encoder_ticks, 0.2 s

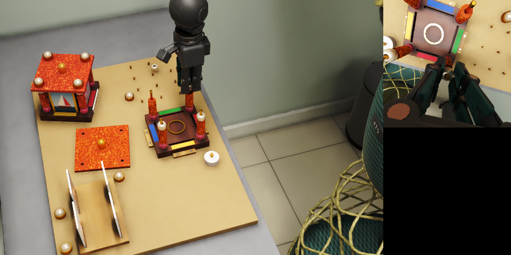R joints 150 32 19 125 -55 -47 35, 593 -245 146, 0 0 -100, 19 -98 0, 18. Torso joints 595. Camera 691 693 1077, -7 -64 -76, -99 11 0
3756,2413,2260,3471,1424,1519,2449,18,595

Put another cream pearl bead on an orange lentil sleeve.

3745,2410,2257,3473,1413,1533,2457,10,596
